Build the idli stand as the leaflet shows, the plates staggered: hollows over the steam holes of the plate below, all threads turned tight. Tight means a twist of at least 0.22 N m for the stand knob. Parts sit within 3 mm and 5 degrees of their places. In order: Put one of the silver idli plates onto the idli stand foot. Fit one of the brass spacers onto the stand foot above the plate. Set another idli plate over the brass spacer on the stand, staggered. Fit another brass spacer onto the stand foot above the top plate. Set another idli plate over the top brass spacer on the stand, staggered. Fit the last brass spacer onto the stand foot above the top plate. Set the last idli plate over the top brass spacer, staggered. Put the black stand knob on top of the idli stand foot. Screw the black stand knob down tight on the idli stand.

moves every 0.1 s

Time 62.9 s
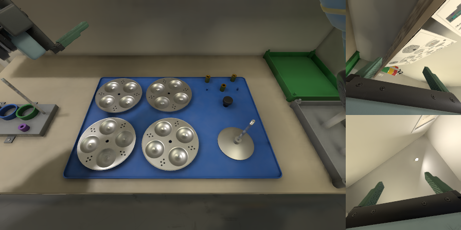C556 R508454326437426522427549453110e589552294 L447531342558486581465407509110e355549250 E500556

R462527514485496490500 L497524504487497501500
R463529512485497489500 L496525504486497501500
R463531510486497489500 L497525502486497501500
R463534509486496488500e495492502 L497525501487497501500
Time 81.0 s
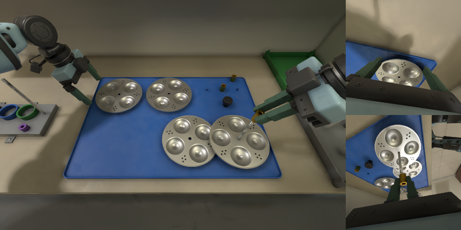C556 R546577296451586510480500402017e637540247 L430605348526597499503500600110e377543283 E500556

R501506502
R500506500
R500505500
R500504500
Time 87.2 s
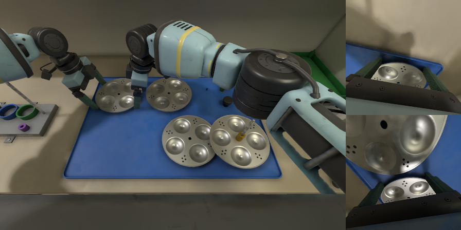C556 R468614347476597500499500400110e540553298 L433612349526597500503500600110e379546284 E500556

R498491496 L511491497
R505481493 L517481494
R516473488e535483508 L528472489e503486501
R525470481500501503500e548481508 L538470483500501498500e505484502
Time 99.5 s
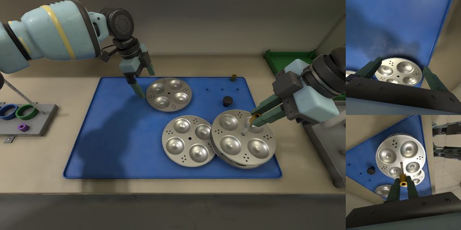C556 R547581296465593507480500402018e633540255 L478605353526597494525499597110e411543301 E500556

R500518500
R500526500
R500529500
R500525500
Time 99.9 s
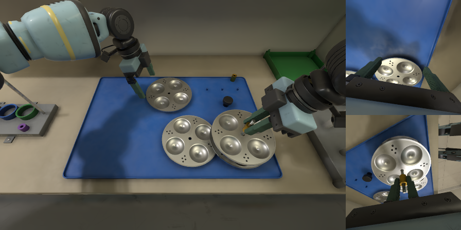C556 R547593296465593507480500402018e633544255 L478605353525597494525499597110e411543301 E500556

R501518501
R501512501
R500508500500500500522e500499500
R500504500
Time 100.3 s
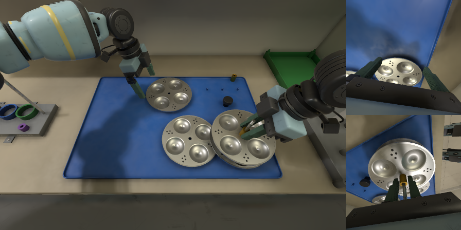C556 R547597296465593507480500402032e633546254 L478605353525597494525499597110e411543301 E500556

hold
hold
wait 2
R497490501500501500540
R490483503500502499540
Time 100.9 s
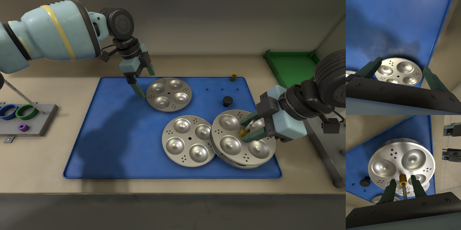C556 R546596296465593507479500402045e633545255 L478605353525597494525499597110e410543301 E500556

R475491509500503497540
R459504515499504495540
R453511520499504494536
R455512525500504495500e454499546
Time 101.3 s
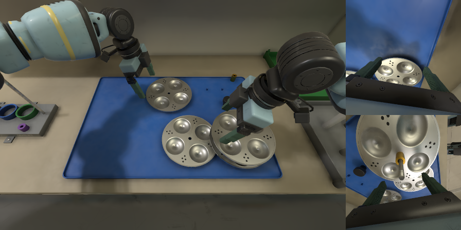C556 R531596303472596508474501403103e620544274 L478605353525597494525499597110e411543301 E500556

R463512532500503496500e457499536
R471511540e463502527
R485511547500500499500
R496511551500499499500
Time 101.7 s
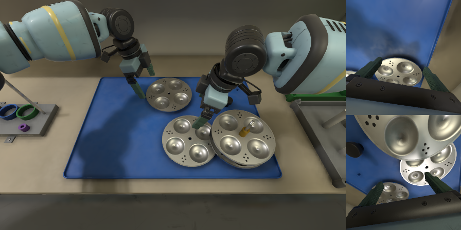C556 R519601320476597508472501404110e604545287 L478605353525597494525499597110e411543301 E500556

R499510551500498500500
R497510548500497501500
R492509535500497501500
R490507522500497501500e483502507
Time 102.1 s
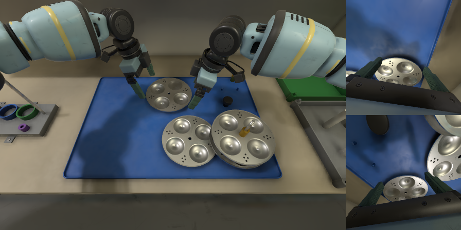C556 R517606339476597506476500403110e594549292 L478605353525597494525499597110e411543301 E500556

R494504510
R498500503
hold
hold
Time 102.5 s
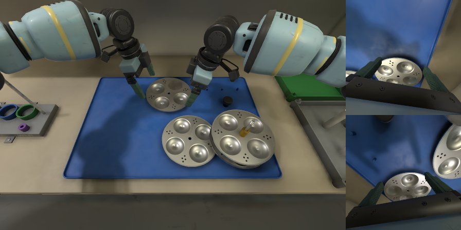C556 R516607342475597506477500403110e591549293 L478605353525597494525499597110e411543301 E500556

R500507500 L501506498
R499513499501500500500 L502513497
R499515499 L501516498
R499513500 L501514499
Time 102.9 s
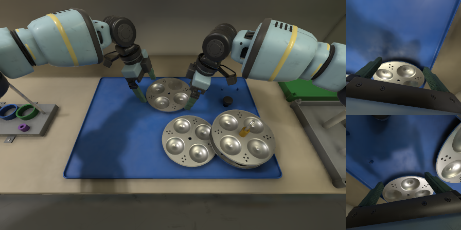C556 R515611342475597507477501403110e591551293 L479610352525597494525500597110e411545301 E500556

R498510501 L503509499
R495506501 L505505499
R494502501 L506502498
R493500501 L507501498
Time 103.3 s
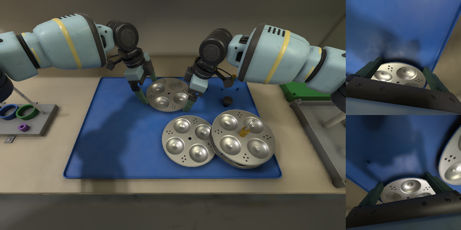C556 R514614342476597506477500403110e590553294 L480612352525597495524499597110e412547301 E500556

hold
L507501497499501499500
hold
hold
R499490498 L511491493
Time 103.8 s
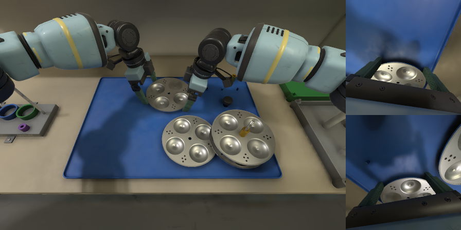C556 R514614342477597506477500403110e589553294 L480612352524597494524499597110e412547302 E500556

R505480494500499501500 L516481488499499498500e500487500
R513470488501496502500 L524471480499497497500e498482499
R519466482501494504500 L530467472499495497500e499480499
R523464479500493504500 L534466469499494497500e500479498
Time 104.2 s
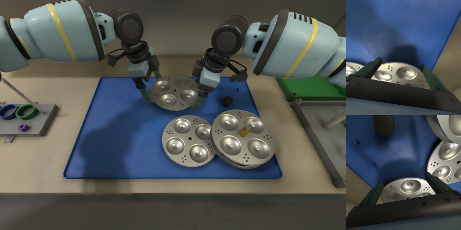C556 R521603337476597505483500402110e598547290 L487601344525597495519500598110e411539301 E500556

R525466478500493504500 L536466468499493496500
R525469477500493504500 L536469467499493496500
R526471475500493503500e530488479 L537470466499493496500
R527473474499493503500e529488477 L538472466500493496500
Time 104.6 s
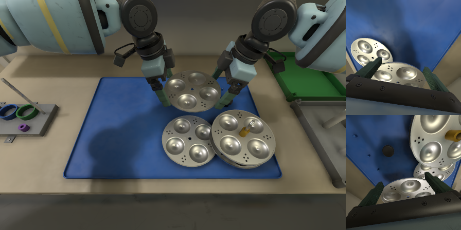C556 R534590327473596502493500400110e612542281 L499588330528596497508500600110e413531301 E500556

R528475473499492504500 L539474465500493496500
R528478472499492504500 L540476464500493496500e520479500
R528481470499492503500 L540480464500493496500e523481500
R530484468499493503500 L542484462500493496500e527483500
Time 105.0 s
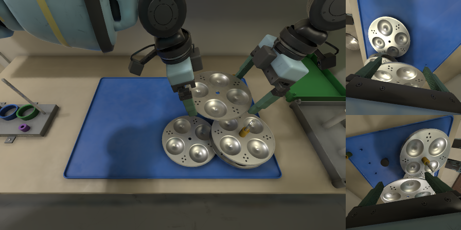C556 R548580315470595499504500400110e625540268 L513579314530595501497500600110e421522300 E500556

R529491467499493504500 L541490462500493496500e529484499
R527498469499493504500 L539496465500494496500
R523506471499494503500 L535503469500495497500
R515509478499496502500 L526507478
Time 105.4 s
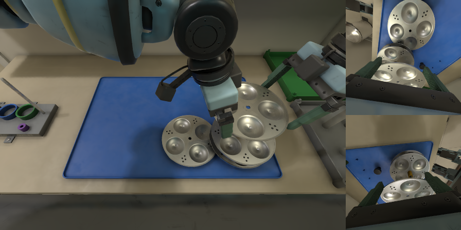C556 R562579302468595496513500401110e635541252 L527578298532595503489501599110e433517299 E500556

R507509484 L518508486
R500506491 L511504494
L506500498
hold
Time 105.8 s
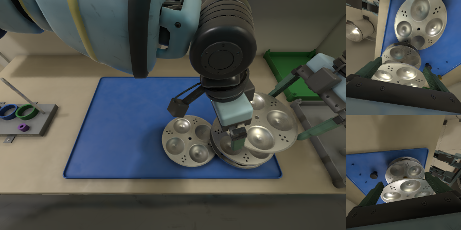C556 R565581298468594495514500401110e637542247 L530580294532595503488501599110e437517299 E500556

L505499501
R495501498 L505499501501499498500
R495504499499498502500 L506502501
R495507499500497503500 L506504501501498499500
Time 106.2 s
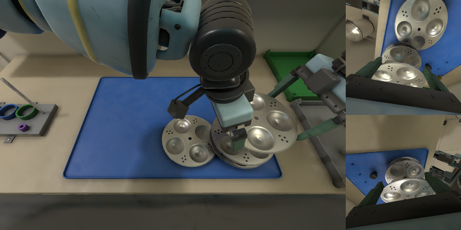C556 R565582298467594495514500401110e637543247 L531581294532595503487501599110e437517300 E500556

R495508499 L506505501
R494507498 L505505501
R494507498 L505505501501499498500e503500500
R495508499 L506506502e504500500
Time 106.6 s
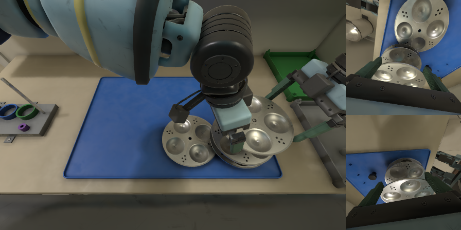C556 R565585299467594495516501401110e637544247 L531584294531595504486501599110e438518300 E500556

L506502502
hold
hold
R495509498 L505508501501500498500
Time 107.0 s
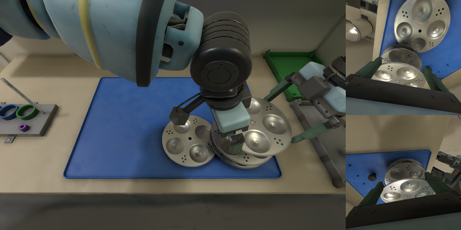C556 R565586299467594495516501401110e637544246 L531585294531595504485501599110e438518300 E500556

R495518497 L505517501
R495520498 L505518501
R495516498 L505514502
R495513498499500501500 L505511501
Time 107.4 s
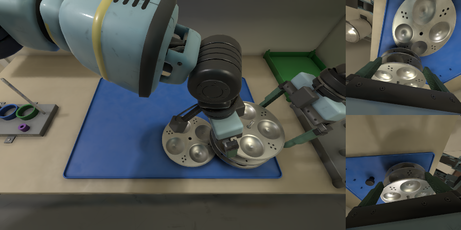C556 R565594298466594495516501401110e637546246 L530592294531595504486501599110e439522301 E500556

R496509498 L505508501
R497505498 L504503501
R499502499 L502500501
R502501500 L498499500e496496499
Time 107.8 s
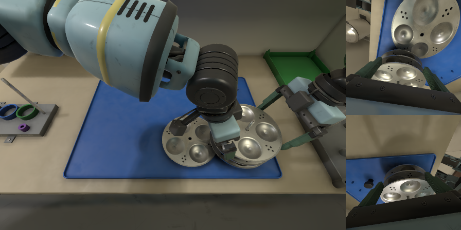C556 R565596298466594495516500401110e637547246 L531594294531595504486500599110e439523301 E500556

R506500500 L495500500e494496499
R509500501e502497495 L492500499e491499500
R509500502 L491500498e490499500
Le494499500
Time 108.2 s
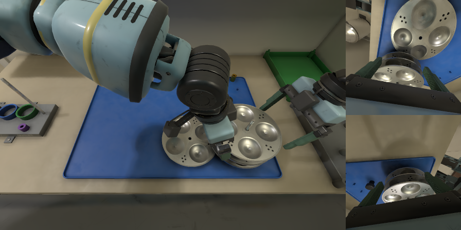C556 R568596299465594495516500401110e638546244 L527594293532594505485500599110e436522301 E500556

hold
L500500500
hold
R500498500 L500499500
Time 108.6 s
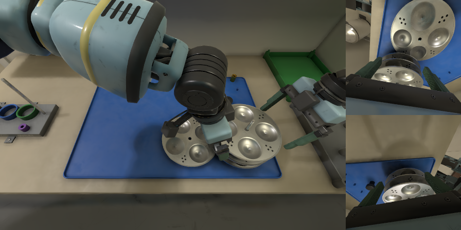C556 R568596299465594494516500401110e638546244 L527594293532595505485500599110e435522301 E500556

R502489502 L499493500
R503481505500503501460 L497489500500500500481
R501483513499509501460 L492493502500497500500
R499489522499515500460 L487503506500492500500
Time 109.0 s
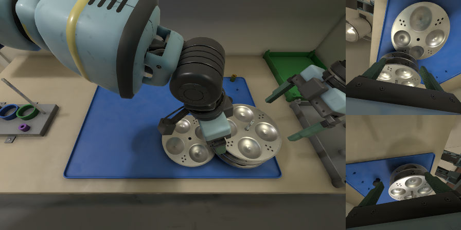C556 R569590303464593497506499400110e638545245 L525592294532594506482500598091e433521301 E500556

R497493527499517500500 L484513510500489499500e488499499
R496496528499518500500 L483520511500487499500
R496498528500518500460 L484522511500487500500
R496499527500518500460 L486520509500489500500
